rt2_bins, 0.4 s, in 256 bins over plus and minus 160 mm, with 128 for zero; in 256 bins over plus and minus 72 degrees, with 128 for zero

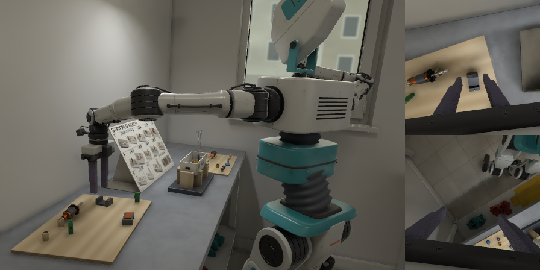R 319 -320 309, 0 0 -100, 0 100 0, 128. L 447 583 74, 0 0 -100, 64 -77 0, 52. Base. Camera -560 860 486, 79 -57 -20, -58 -82 6

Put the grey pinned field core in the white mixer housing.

0 128 128 128 128 128 128 0 127 128 108 128 128 128 152 128 128 128
